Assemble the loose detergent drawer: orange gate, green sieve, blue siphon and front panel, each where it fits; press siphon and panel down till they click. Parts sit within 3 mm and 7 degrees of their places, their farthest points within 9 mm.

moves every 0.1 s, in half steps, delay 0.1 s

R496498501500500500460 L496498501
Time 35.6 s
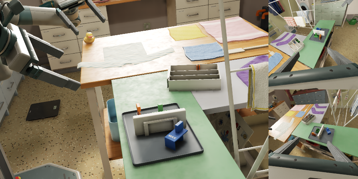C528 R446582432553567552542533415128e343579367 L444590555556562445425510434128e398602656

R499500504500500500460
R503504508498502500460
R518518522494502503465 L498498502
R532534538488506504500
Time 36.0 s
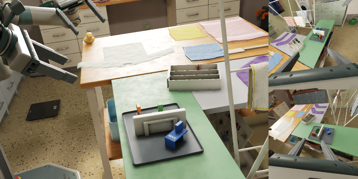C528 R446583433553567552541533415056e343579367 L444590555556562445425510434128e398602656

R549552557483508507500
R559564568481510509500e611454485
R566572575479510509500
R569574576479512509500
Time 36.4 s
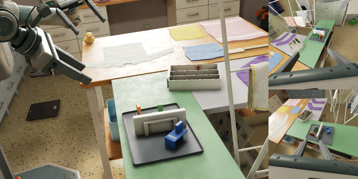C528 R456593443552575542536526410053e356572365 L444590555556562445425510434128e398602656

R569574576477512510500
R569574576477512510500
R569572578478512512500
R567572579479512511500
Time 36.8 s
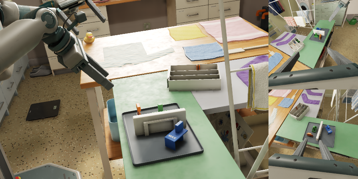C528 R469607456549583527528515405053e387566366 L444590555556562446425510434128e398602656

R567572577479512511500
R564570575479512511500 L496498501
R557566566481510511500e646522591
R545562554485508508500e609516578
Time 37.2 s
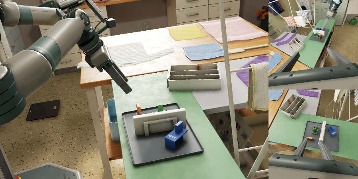C528 R481620470543589513520505402053e421568379 L444590555556562446425510434128e398602656

R530556534490506504500e567514554
R513550518494504501500e535516527
R503540506498502500500e514518514
R498526502
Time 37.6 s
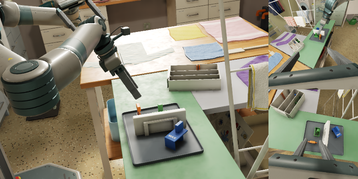C528 R487630476541591506516500401053e435571390 L444590555556562445425510434128e398602656

hold
hold
hold
hold
hold
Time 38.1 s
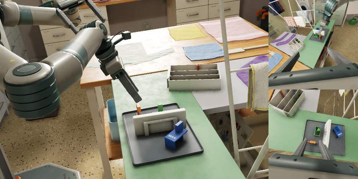C528 R487633476541591506516500401053e436573390 L444590555556562445425510434128e398602656

hold
hold
R494496503
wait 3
R498500500
R498508500
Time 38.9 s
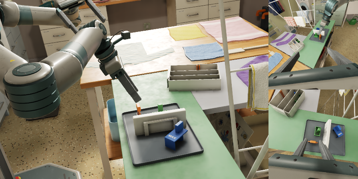C528 R487633476541591506516500401053e436573390 L444590555556562445425510434128e398602656

R498520500
R498532500
R500540500
R498540500
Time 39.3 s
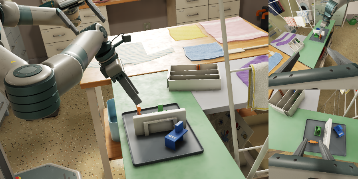C528 R487637476541591506516500401053e435574390 L444590555556562445425510434128e398602656

R498536502
R498526500
R498516500
R498506500
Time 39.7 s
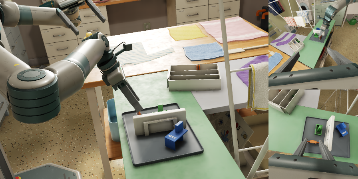C528 R487643476540591506516500401053e436577391 L444590555556562445425510434128e398602656

hold
hold
hold
R498498502500500500460
R498498502500500500460
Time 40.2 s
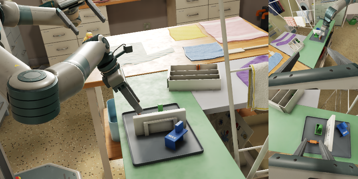C528 R487645476541591506516500401053e435577391 L444590555556562445425510434128e398602656

R496498503500500500460
R496498501500500500490
R496494501500500500490
R498486500500500500490
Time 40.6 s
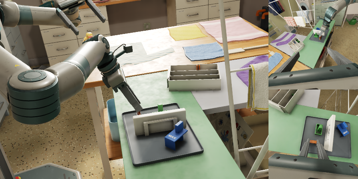C528 R487645476540591507516500401029e435577391 L444590555556562445425510434128e398602656

R500464502
R501436506
R511420519500502500500
R528422536500504500500e545474540
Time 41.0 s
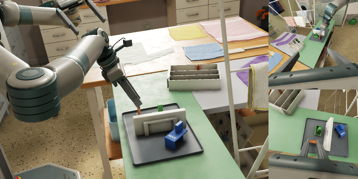C528 R487640476540591507516500401029e436575391 L444590555556562445425510434128e398602656

R550438559500508498500
R569462578500510498500
R581482593500510498500
R586492598500512498500
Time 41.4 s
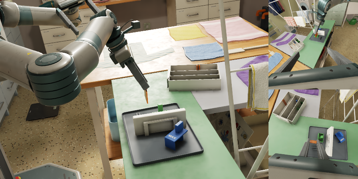C528 R495628485541591505512500401029e445572400 L444590555556562445425510434128e398602656

R586494600500512498500
R586496600499512496500
R586496600499512496500e561502618
R588496600501512496500e556496623
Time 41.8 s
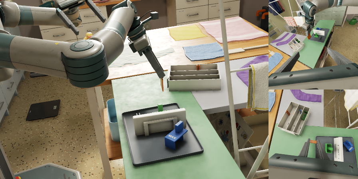C528 R513628505541591501504500400029e460573420 L444590555556562445425510434128e399602656

R586496600501512496500
R588498600501512496500
R588494600499512496500
R588496600499512496500
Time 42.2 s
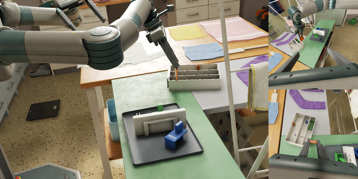C528 R529627523541591498496500400029e469573442 L444590555556562445425510434128e399602656

R588496598499512496500
R588496598501512496500
R581496591501510496500
R571498580501508496500
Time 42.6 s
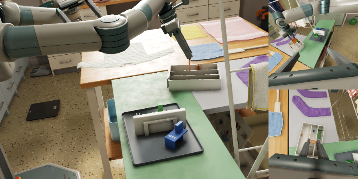C528 R545627541541591495489500401029e473572468 L444590555556562446425510434128e399602656

R554502558499506496500
R532510534499504496500
R516514514
R506514501
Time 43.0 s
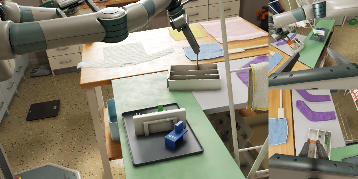C528 R554628551542590493485499401029e472571488 L444590555556562445425510434128e399602656

hold
R498502498
hold
hold
hold
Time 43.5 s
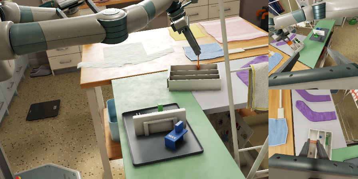C528 R555630551543590493485500401029e472572489 L444590555556562445425510434128e399602656

R497498496
hold
R497498496
hold
hold
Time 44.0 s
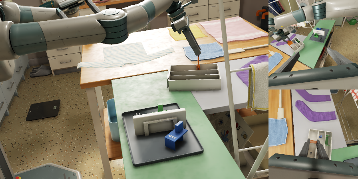C528 R555630551543590493485500401029e472572489 L444590555556562445425510434128e399602656

hold
R497500496
R497502496
R498506498
R498508498
R498510498
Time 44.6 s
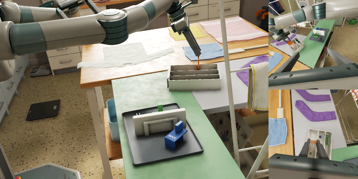C528 R555631550543590493485500401029e472573489 L444590555556562445425510434128e399602656

R498510498
R498512498
R496512499
R496512499
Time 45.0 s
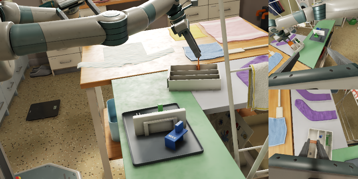C528 R555633550543590493485500401029e472574489 L444590555556562445425510434128e399602656

R498512498
R498512498
R498512498
R498510498
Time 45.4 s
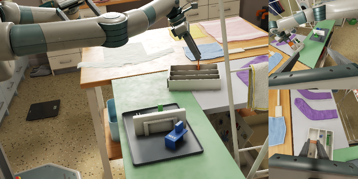C528 R555636550543590493485500401029e471575489 L444590555556562445425510434128e399602656

R498510498
R498510498
R498512498
R498512498
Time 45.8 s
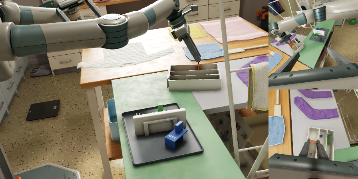C528 R555638550543590493485500401029e471577489 L444590555556562445425510434128e399602656

R496512499
R496512499
R496512499
R498512498
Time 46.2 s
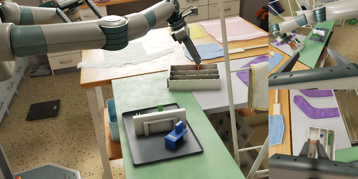C528 R555641550543590493485500401029e471578489 L444590555556562445425510434128e399602656

R498510498
R498510498
R498510500
R498512500
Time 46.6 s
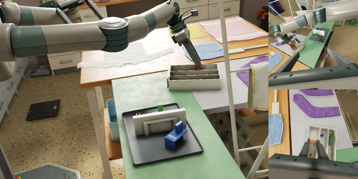C528 R555643550543590493485500401029e471579489 L444590555556562445425510434128e399602656

R498508498
R496504499
hold
hold
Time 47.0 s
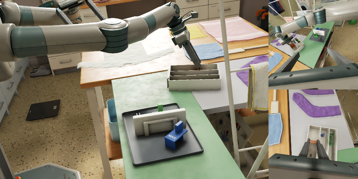C528 R555645550543590493485500401029e471580489 L444590555556562445425510434128e399602656

R498500498
hold
R498500498500500500513
hold
hold
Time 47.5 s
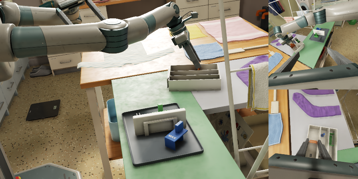C528 R555645551543590493485500401042e471580489 L444590555556562445425510434128e399602656

hold
R498492498
R498484498
R495470495
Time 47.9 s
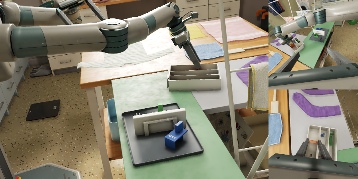C528 R555645550543590493485500401042e471580489 L444590555556562445425510434128e399602656

R492450489
R482444472500498500500
R466452449500496500500
R450472423500492502500
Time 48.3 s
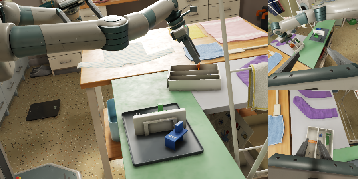C528 R553637548543590494485500401042e472577485 L444590555556562445425510434128e399602656

R440484402502490500500
R432490389500488500500
R430492385500488500500
R428494386500488502500
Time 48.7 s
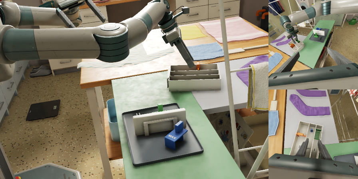C528 R544634533544590496491500400042e472576461 L444590555556562445425510435128e399602656

R426496386500490502500
R425496384498490502500
R427494384498488502500
R428494386498488502500
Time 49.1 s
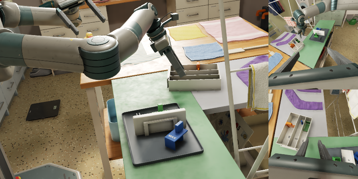C528 R530633510545589500499500400042e467577436 L444590555556562445425510435128e399602656

R428494386500488502500e437494378
R426494388500488502500e429486380
R428494386500488500500
R431494395500490500500
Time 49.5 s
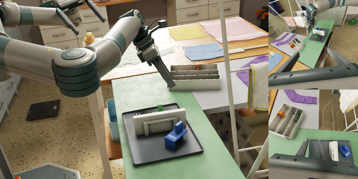C528 R519632492544590503505500400042e455575413 L444590555556562445425510435128e399602656

R439496408498492500500
R453500432498494502500
R471508458498496502500
R487510480
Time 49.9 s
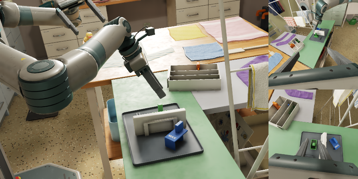C528 R508632474544589505511500401042e441574396 L444590555556562445425510435128e399602656

R495510493500498500500
hold
hold
R496498501
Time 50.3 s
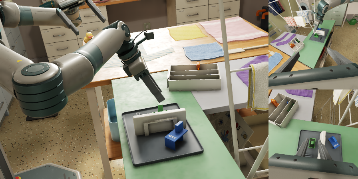C528 R507634473544590506512500401042e439574393 L444590555556562445425510434128e399602656

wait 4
R498498502
R499498504
hold
hold
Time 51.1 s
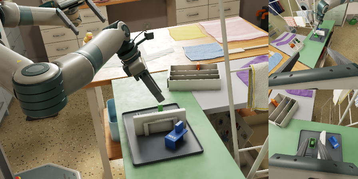C528 R507634473544590505512500401042e439574393 L444590555556562445425510434128e399602656

R496496503
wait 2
R498508502
R498520502
R498532500
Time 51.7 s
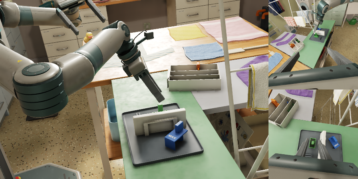C528 R507634473544590505512500401042e439575393 L444590555556562445425510434128e399602656

R496538501
R498538500
R496534501
R498524502
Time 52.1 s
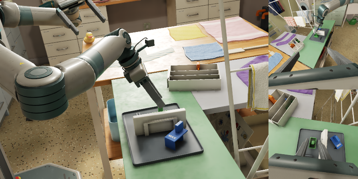C528 R507641473544590505512500401042e439577394 L444590555556562445425510434128e399602656

R498516502
hold
hold
hold
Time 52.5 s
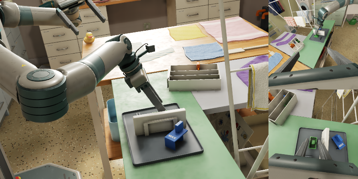C528 R507645473544590505512500401042e439578394 L444590555556562445425510434128e399602656

R496498501500502500460
R496498501500502500460
R498498500500500500475
hold
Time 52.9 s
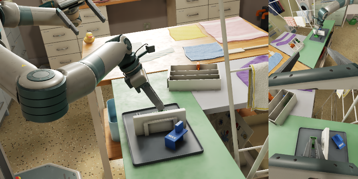C528 R507645473544590505512500401011e439579394 L444590555556562445425510434128e399602656

R498496500
R498488500
R498476502
R499452504
